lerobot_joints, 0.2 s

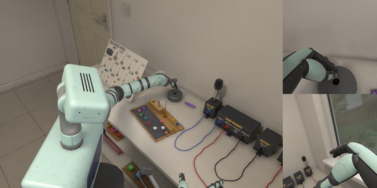R joints -1 130 36 137 -144 32 -29, 434 -111 438, 36 82 -44, 93 -30 21, 81, tips 13 -10 103, 18 89 104, 3 90 105. L joints 2 63 25 69 51 -62 94, 413 775 76, 52 1 -86, -2 -100 -2, 0, tips 13 -36 105, 20 -43 105, 6 -42 105. Torso joints 223. Base. Camera 318 -456 981, -8 78 -62, 99 10 0
{"right_j1.pos": -0.6, "right_j2.pos": 129.9, "right_j3.pos": 36.2, "right_j4.pos": 137.0, "right_j5.pos": -143.8, "right_j6.pos": 31.8, "right_j7.pos": -28.8, "right_grip.pos": 100, "right_thumb_x.pos": 12.6, "right_thumb_y.pos": -10.3, "right_thumb_z.pos": 103.3, "right_index_x.pos": 17.8, "right_index_y.pos": 89.0, "right_index_z.pos": 104.3, "right_middle_x.pos": 3.4, "right_middle_y.pos": 89.6, "right_middle_z.pos": 105.3, "left_j1.pos": 2.3, "left_j2.pos": 63.0, "left_j3.pos": 25.0, "left_j4.pos": 69.0, "left_j5.pos": 51.1, "left_j6.pos": -61.9, "left_j7.pos": 93.8, "left_grip.pos": 0, "left_thumb_x.pos": 13.0, "left_thumb_y.pos": -35.9, "left_thumb_z.pos": 104.6, "left_index_x.pos": 20.3, "left_index_y.pos": -43.3, "left_index_z.pos": 105.3, "left_middle_x.pos": 6.0, "left_middle_y.pos": -42.3, "left_middle_z.pos": 105.3, "t1.pos": 223.4, "forward.pos": 0.0, "left.pos": 0.0, "turn_left.pos": 0.0}

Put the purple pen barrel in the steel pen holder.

{"right_j1.pos": -0.6, "right_j2.pos": 130.0, "right_j3.pos": 36.2, "right_j4.pos": 137.0, "right_j5.pos": -143.8, "right_j6.pos": 31.8, "right_j7.pos": -28.8, "right_grip.pos": 100, "right_thumb_x.pos": 12.6, "right_thumb_y.pos": -10.3, "right_thumb_z.pos": 103.3, "right_index_x.pos": 17.8, "right_index_y.pos": 89.0, "right_index_z.pos": 104.3, "right_middle_x.pos": 3.4, "right_middle_y.pos": 89.6, "right_middle_z.pos": 105.3, "left_j1.pos": 2.6, "left_j2.pos": 63.7, "left_j3.pos": 24.3, "left_j4.pos": 67.7, "left_j5.pos": 55.1, "left_j6.pos": -58.8, "left_j7.pos": 86.7, "left_grip.pos": 15, "left_thumb_x.pos": 13.0, "left_thumb_y.pos": -24.3, "left_thumb_z.pos": 104.6, "left_index_x.pos": 20.8, "left_index_y.pos": -54.9, "left_index_z.pos": 106.3, "left_middle_x.pos": 5.9, "left_middle_y.pos": -53.8, "left_middle_z.pos": 105.8, "t1.pos": 223.4, "forward.pos": 0.1, "left.pos": -0.1, "turn_left.pos": 0.0}
